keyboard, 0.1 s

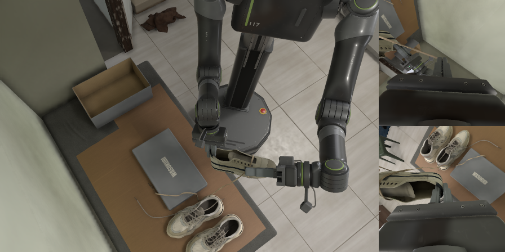R 94 1056 331, 12 91 -39, -95 22 21, 7. L 179 832 210, -94 32 13, -35 -86 -38, 1. Camera 1381, 1 92 38, 100 -2 0

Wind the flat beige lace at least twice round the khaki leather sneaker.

R> x7 L> a5 r23 w1 q1 j1 x1
